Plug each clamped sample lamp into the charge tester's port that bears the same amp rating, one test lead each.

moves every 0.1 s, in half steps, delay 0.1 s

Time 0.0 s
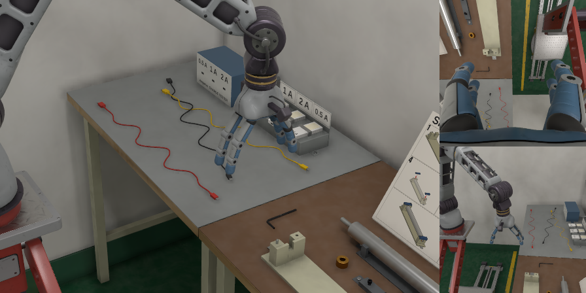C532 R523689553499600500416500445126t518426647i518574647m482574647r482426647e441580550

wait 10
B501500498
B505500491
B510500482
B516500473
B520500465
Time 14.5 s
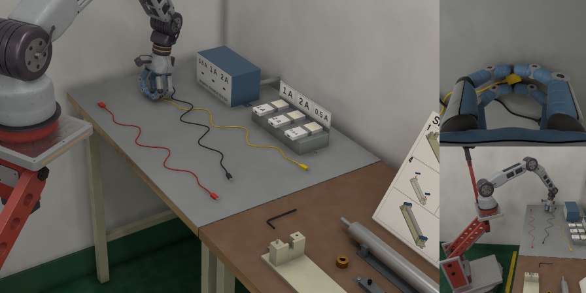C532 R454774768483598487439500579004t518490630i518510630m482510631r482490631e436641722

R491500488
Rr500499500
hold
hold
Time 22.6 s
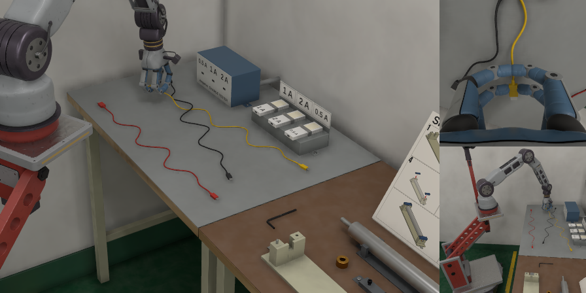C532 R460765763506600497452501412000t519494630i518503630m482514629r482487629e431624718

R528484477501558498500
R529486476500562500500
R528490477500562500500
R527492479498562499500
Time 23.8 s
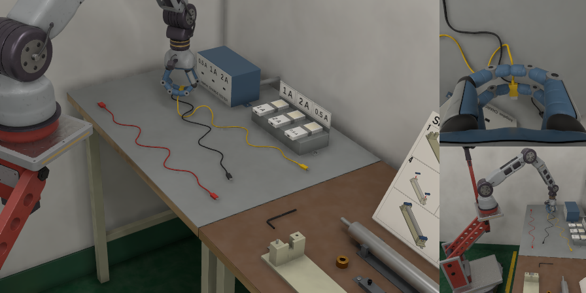C532 R477760750499600492406502533000t519491630i518503630m482515630r482487630e444622709

R530502481502560501500
R532502482500560500500m500497499
R535504486500562500500
R539508494502562501500t500505497i500493496m500492496r500508496
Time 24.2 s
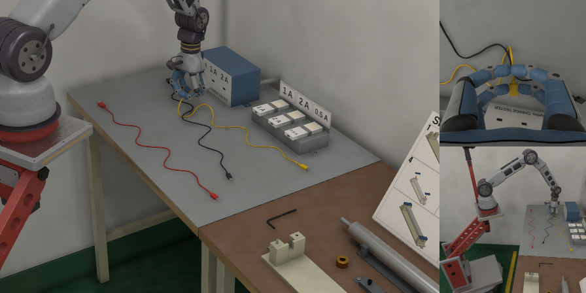C532 R484761746495600493431501572000t519491630i518504630m482515630r482487630e449623706

R541512502501558503500t500512492i500483487m500481489r500518488
R537510509499538502500t500518487i500475478m500473481r500527480
R528506512500518500500t500518487i500475478m500473480r500527479
R519502507i500474478
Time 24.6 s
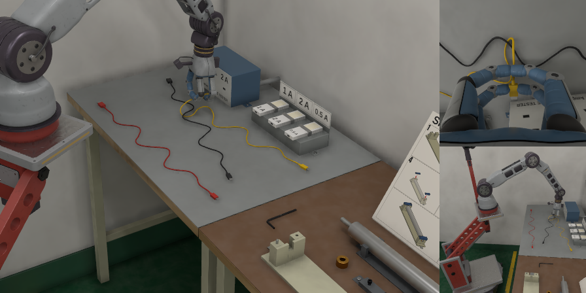C532 R492763747492600495460501592000t519493629i518503629m482514630r482488630e455628704

R513502506t499518488r500527480
Rt499518487
R502500501t499517487
Rt500517487
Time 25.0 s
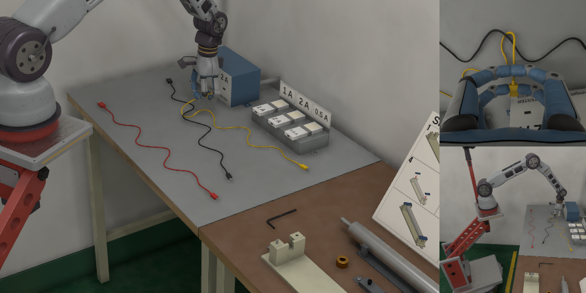C532 R494763747492600496461501592000t518493629i518503629m482514630r482488630e456630704

Rm500473481
Rt501518487
Ri500473477
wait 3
R492502514500488500500t500518486
R487502525501478503500
R500502523501480503500
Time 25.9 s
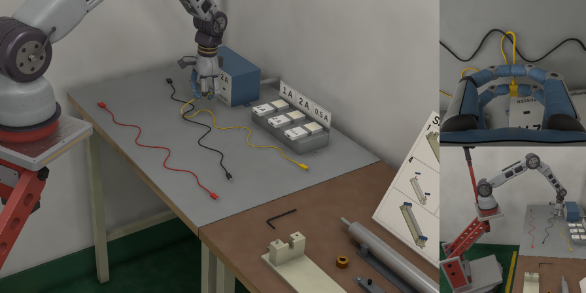C532 R494763748492600496458501591000t519494630i518503630m482515630r482488630e455630705

R517502518499488502500
R519502514
R514500508500498500500
R505500503
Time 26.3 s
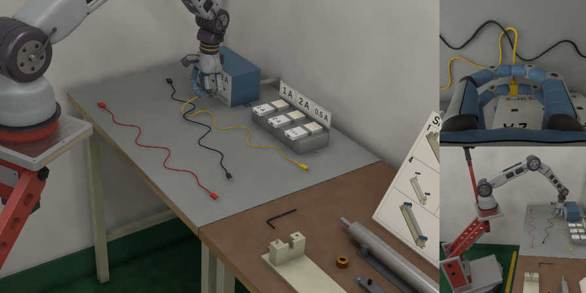C532 R495764753491599494449500586000t519494630i518503630m482515630r482488630e456634707

hold
hold
hold
hold
R512500507501500498500
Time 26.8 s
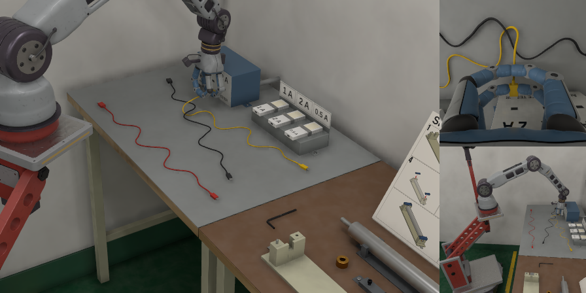C532 R496764753491599494448500586000t519494630i518503630m482515630r482488630e456635707

R525502513502498497500
R525504513502498497500
R515502509
R507500504501500498500
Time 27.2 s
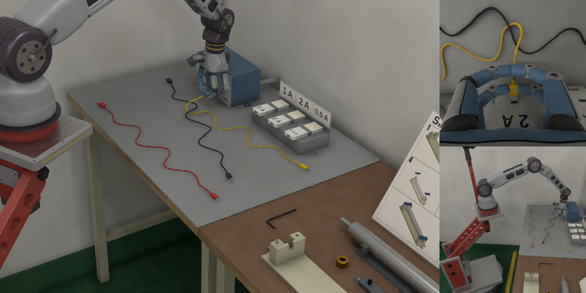C532 R500764756493600496448500585000t519494630i518503630m482515630r482488630e457637707

hold
Rm500473480
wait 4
R502500501
R503500502
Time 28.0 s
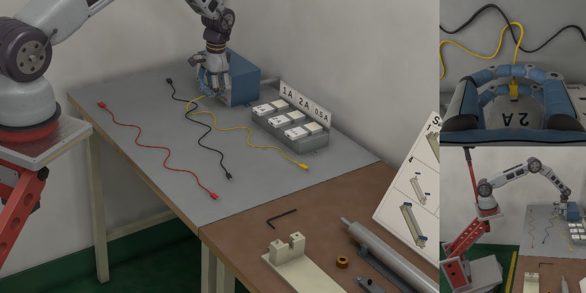C532 R501764756494600496448500585000t519494630i518503630m482515630r482488630e457638707

R505500503
R507500504
R509500505
R510500506
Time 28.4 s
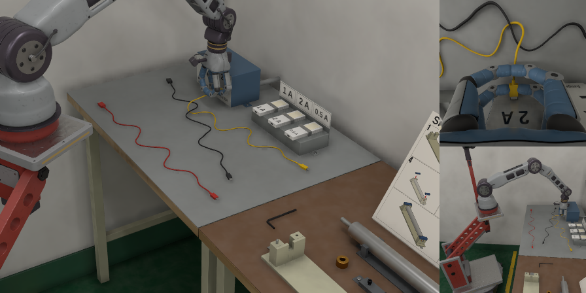C532 R502764757493600496448500585000t519494630i518503630m482515630r482488630e458639707

R512500507
R513498510
R514498511
R515496509t500515489i500477482m500477485r500523484
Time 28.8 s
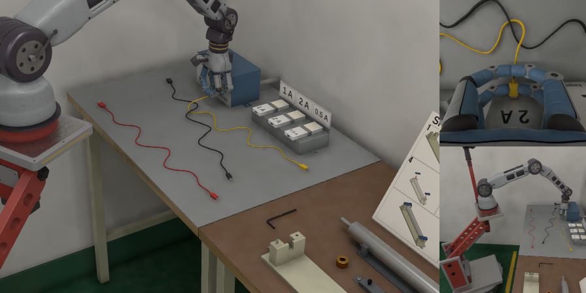C532 R503765757493600495448500585000t519494630i518503630m482514630r482488630e458641707

R515494509t500511492i500482487m500482489r500518488
Rt500506495i500488492m500488493r500512493
Rt500502498i500495497m500494497r500506497
Rt500499500i500499499m500498499r500502499
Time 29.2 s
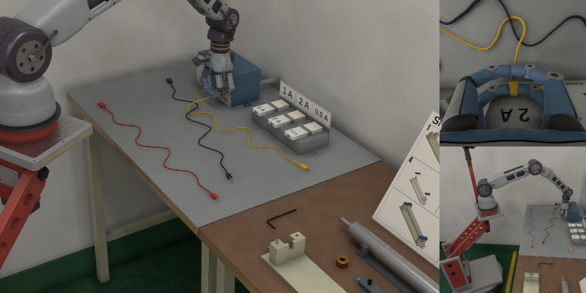C532 R504765758493600495448500585000t519493630i518503630m482515630r482488630e458642707

Ri500500499
Rt500500499
R505494503
R502494501
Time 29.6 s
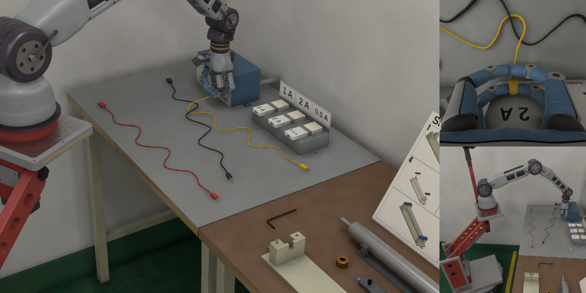C532 R504765758494600496447500585000t519491630i518504630m482515630r482487631e458641707

R498496499
R498498499
Ri500498499
hold
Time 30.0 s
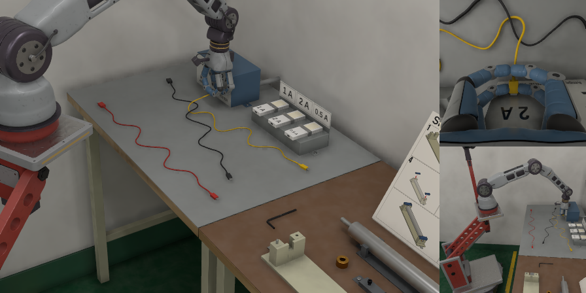C532 R504764758494600496448500585000t519491630i518504630m482515630r482487631e458640707

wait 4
Rt500502499
hold
hold
hold
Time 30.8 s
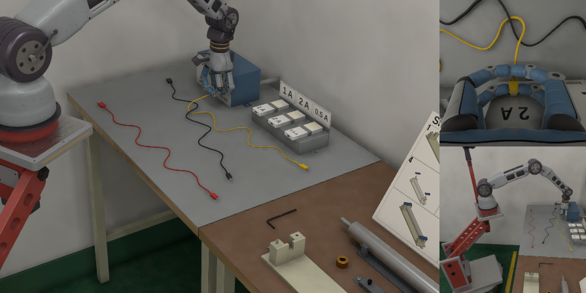C532 R504764758494600496448500585000t519491630i518504630m482515630r482487631e458641707

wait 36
Ri500497499
hold
hold
Ri500498499
hold
hold
hold
hold
hold
hold
hold
hold
hold
hold
hold
hold
Rt500501500
hold
hold
hold
hold
hold
hold
hold
hold
hold
hold
hold
hold
hold
hold
hold
hold
hold
hold
hold
hold
hold
hold
hold
hold
hold
hold
hold
hold
hold
Rt500502499
hold
hold
hold
hold
hold
hold
hold
hold
hold
hold
hold
hold
hold
hold
hold
hold
hold
hold
hold
hold
hold
hold
hold
hold
hold
hold
hold
hold
Rt500501499
hold
hold
hold
hold
hold
hold
hold
hold
hold
hold
hold
hold
hold
hold
hold
hold
hold
hold
hold
hold
hold
hold
hold
hold
hold
hold
hold
hold
hold
hold
Rt500502499
hold
hold
hold
hold
hold
hold
hold
hold
hold
hold
hold
hold
hold
hold
hold
hold
hold
hold
hold
hold
hold
hold
hold
hold
Rt500501499
hold
hold
hold
R500500500501500498500
R502498501503500495500
R502498501504500493500
R500498500505500491500t500505498i500493496m500492496r500508496
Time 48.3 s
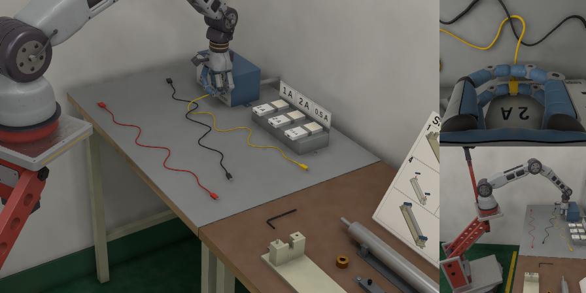C532 R504764758495600497448500585000t519491630i518504630m482515630r482487631e458640707

R500500500504500493500t499513492i500483487m500481489r500518488
R500500500503500495500t499519486i500475478m500473480r500527479
R500500500502500497500t500519487i500474478m500473480r500527479
hold
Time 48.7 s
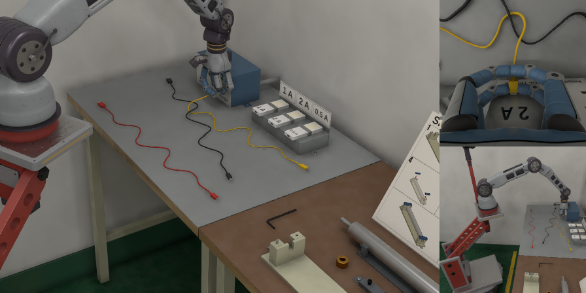C532 R504764758500600500448500585000t518493629i518503629m482514630r482488630e457637707

hold
Ri500473477
hold
Rt499518487i500472477
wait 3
Rt501519486
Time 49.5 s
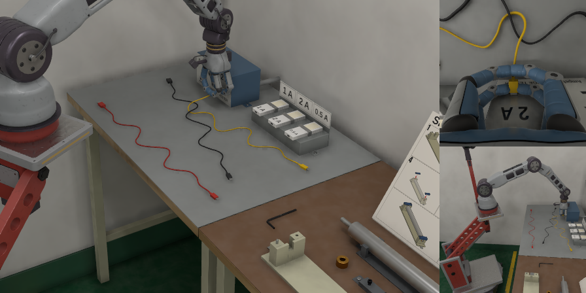C532 R504764758501600500448500585000t518493630i518503630m482514630r482488630e457637707

hold
R502498501
hold
R503496502
R505496503
hold
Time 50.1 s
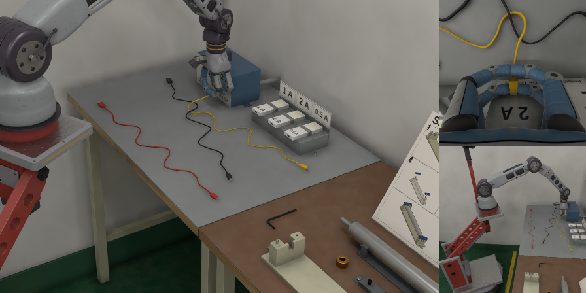C532 R504764758501600500448500585000t519494630i518503630m482514630r482488630e457637707

R505496503
hold
hold
R503498502
R502498501
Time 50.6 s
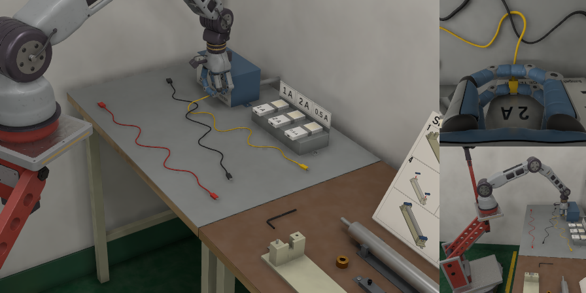C532 R504764758501600500448500585000t519494630i518503630m482514630r482488630e457637707

hold
hold
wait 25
R500496500
hold
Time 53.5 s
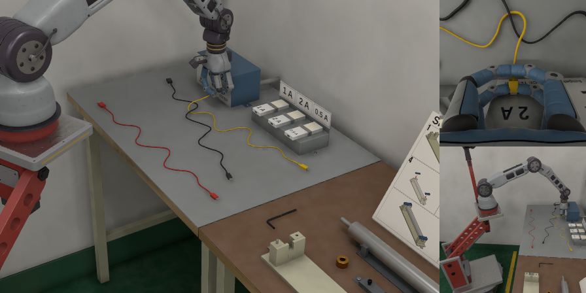C532 R504764758501600500448500585000t519494630i518503630m482514630r482488630e457637707

R502496501
R502494501
hold
hold
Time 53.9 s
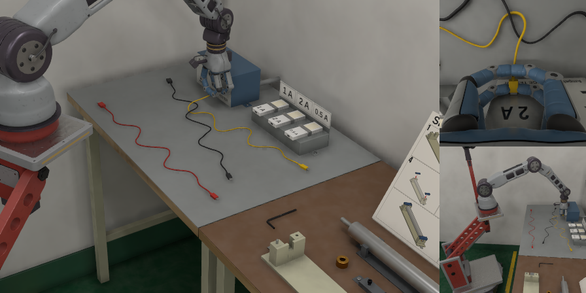C532 R504764758501600500448500585000t519494630i518503630m482514630r482488630e457637707

hold
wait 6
R502494501
hold
hold
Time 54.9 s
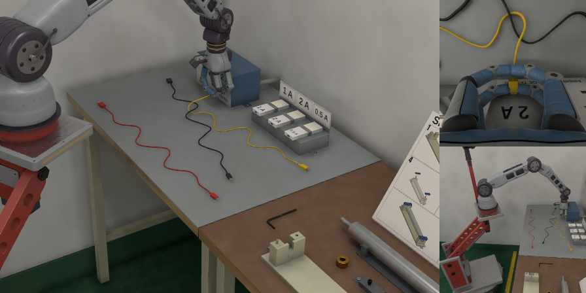C532 R504764758500600500448500585000t519494630i518503630m482514630r482488631e457637707

R502494501
hold
Rm500473479
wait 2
Rr500527478
hold
R503494502
R505492503
R507492504
R509492505
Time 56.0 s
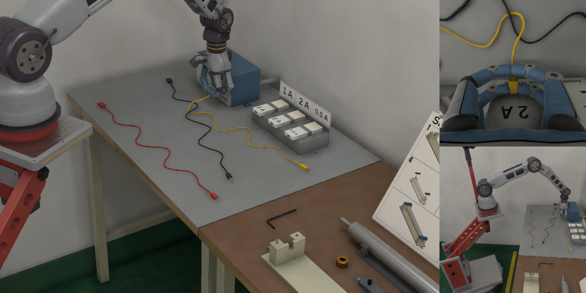C532 R504764758500600500447500585000t519494630i518503630m482514631r482488631e457637707

R509494505
R509494505
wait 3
R509494505
R510494506
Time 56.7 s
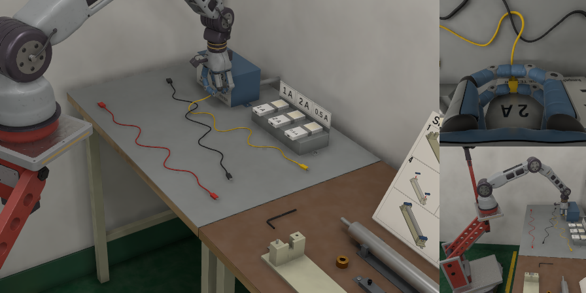C532 R505764758500600500447500585000t519494630i518503630m482514630r482488631e457637707

R512494507
R510494506i500472476
R510494506
hold
R510494506
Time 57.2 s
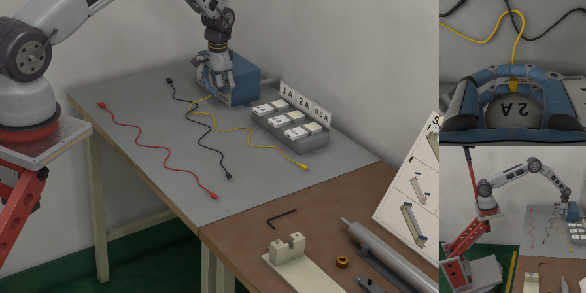C532 R505764759501600500447500585000t519494630i518503630m482514630r482488631e457638707

hold
hold
R509494505
R507494504
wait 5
R509494505
R512494507
R514492508
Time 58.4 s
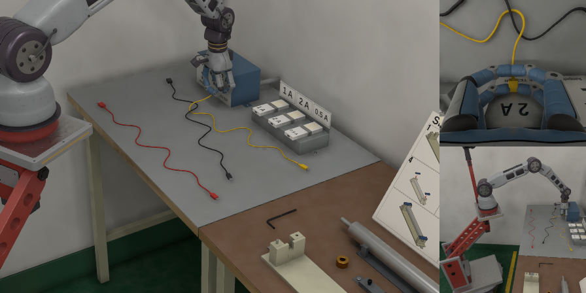C532 R505764759501600500447500585000t519494630i518503630m482514630r482488631e457637707

R517492511
R519492512
R520492513
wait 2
R514492508
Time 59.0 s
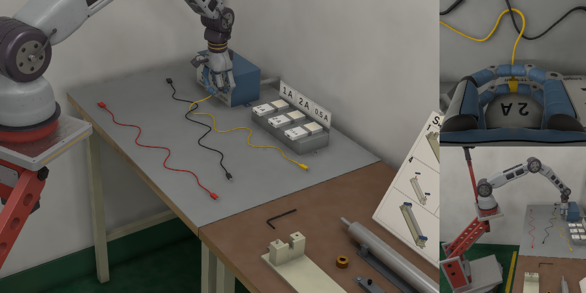C532 R505764759502600501447500585000t519494630i518503630m482514630r482488631e457638707

R507492504
hold
R507492504
hold
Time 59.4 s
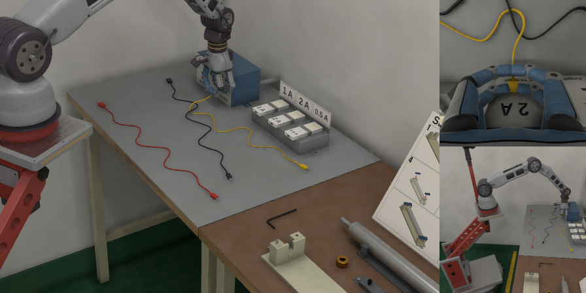C532 R505764759502600501447500585000t519494630i518503630m482514631r482488631e457637707

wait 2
Rt500516488i500476480m500475482r500525481
R509494505t500504495i500491491m500487491r500513491
Rt500490500i500511499m500502498r500497498
R510492506t500485501i500519501m500508500r500491500
R510492506i500521502m500509500r500489500
Ri500519502m500509500r500489500
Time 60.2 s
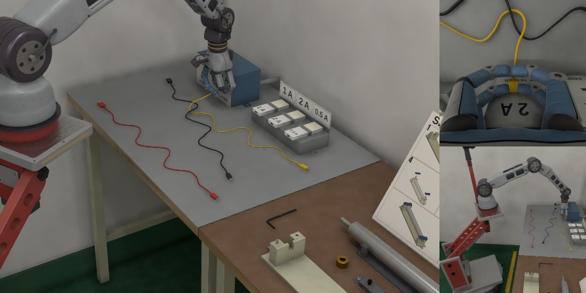C532 R505764759501600500447500585006t519486630i518509628m482516630r482486630e457637707

Ri500506501m500508501r500491501
Rm500508501r500494500
R504492505i500497500
R494488499m500507501r500497501
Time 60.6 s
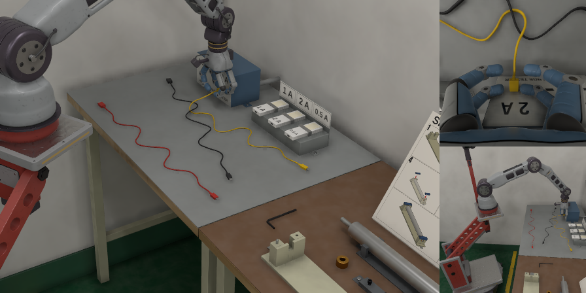C532 R506764759502600500446500584030t519478631i518524631m482520630r482477630e457637707

R483478494
R472460499499492502500m500502501r500501501
R463450517499478502500m500497500r500504500
R449460544498456503500m500496500
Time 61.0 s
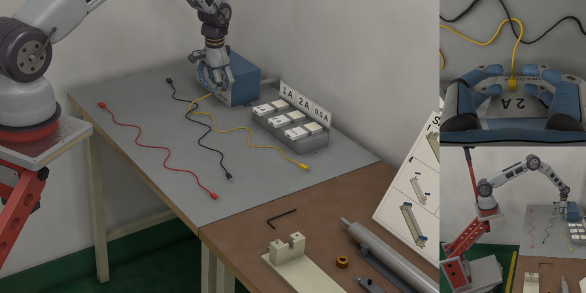C532 R502758758502600501445500583028t519478631i518522630m482527631r482474631e455631706

R439480561496438502500m500496500
R438496565496430502500
R442502563496428502500
R444510560497428501500
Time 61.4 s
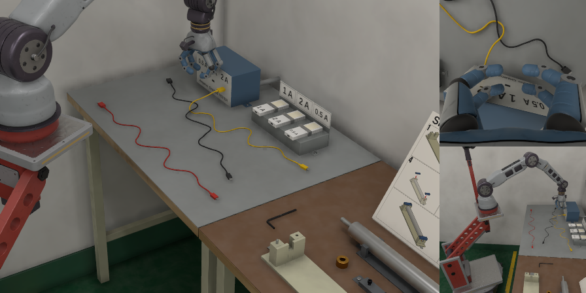C532 R490753770500600499415500553028t519478631i518522630m482523631r482477631e447630711

R443516559497428501500
R444526557497430501500
R443532554497434501500
R451534545498446499500
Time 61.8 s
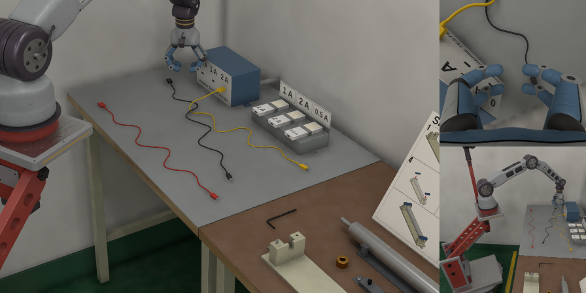C532 R478756783500600497400500501028t519478631i518522630m482522631r482478631e440637719

R462532535498462499500
R475526522500478500500
R482518514500488500500
R490510508
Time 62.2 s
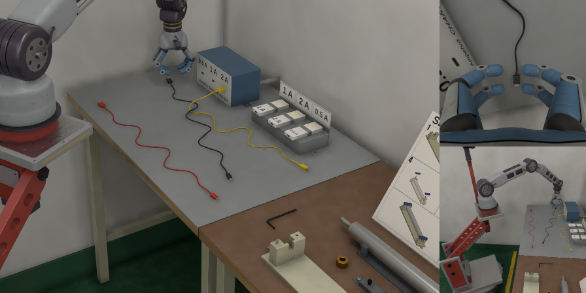C532 R469763791502600496404500471028t519478631i518522630m482522631r482478631e434645725

R494506506
hold
R499502502
hold
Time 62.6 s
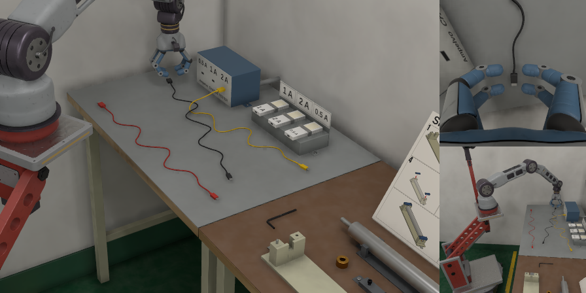C532 R468764792502600496405500469028t519478631i518522630m482522631r482478631e433646726

hold
hold
R499518497i500498500m500498500r500502500
R499536497t499500499i500498499m500497499r500503499
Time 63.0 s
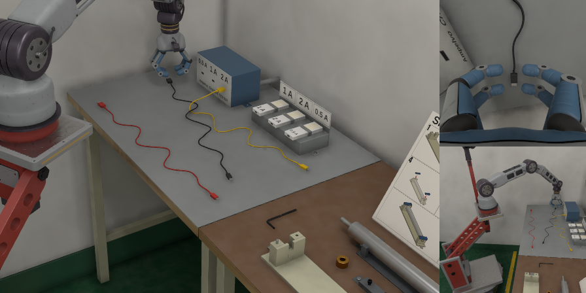C532 R468765792502600496405500469028t519478631i518522630m482522631r482478631e433646726

R501542498t499504497i500492496m500491496r500509496
R501538498t500502500i500499500m500499500r500501500
R499532497t500503499i500495499m500495498r500505498
R500520500t500499501i500503502m500503502r500497502
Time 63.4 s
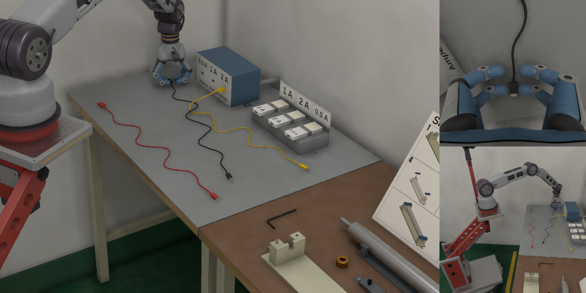C532 R468774792502600495405500469021t518481630i518518629m482517629r482483629e434652727

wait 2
R500502500m500503502
Rr500498501
Rm500504502r500497502
hold
Rt500502500i500499500m500500501r500500501
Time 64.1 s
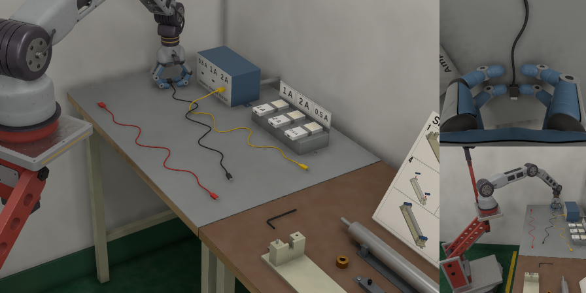C532 R468775792502600496405500469024t518480630i518520630m482519630r482481630e434654727

R499502502t500505501i500496501m500496501r500504501
R498502503
Rt500504500i500495500m500496500r500505500
Rt500504500i500495500m500495500r500505500
Ri500495500m500495500r500502500
